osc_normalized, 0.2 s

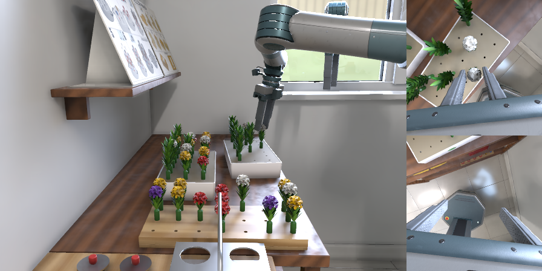R 412 -79 301, 0 0 -100, 0 -100 0, 128. L 633 46 143, 20 -4 -98, -24 -97 0, 41. Base. Camera 201 1231 401, 49 -84 -23, -86 -50 -1

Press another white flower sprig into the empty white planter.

[0.000, 0.000, 0.000, 0.000, 0.000, 0.000, -1.00, -0.013, 0.054, 0.197, 0.000, 0.000, 0.000, 0.35, 0.000, 0.000, 0.000]
